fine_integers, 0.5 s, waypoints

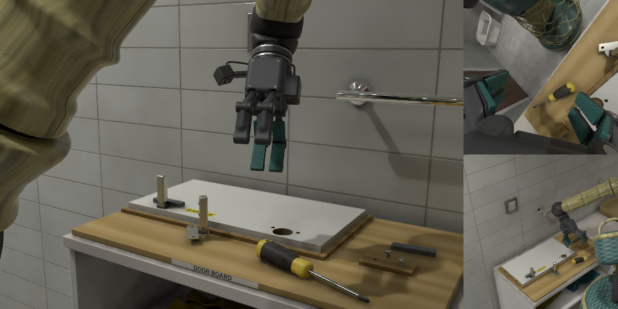R 521 -332 184, -50 -11 -86, 84 19 -51, 112. Camera -139 -635 344, 87 46 -21, 47 -88 0
52145,-33237,18406,-17133,-21432,5935,11191

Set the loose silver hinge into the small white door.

57221,-19428,20485,-14688,-27469,690,11194
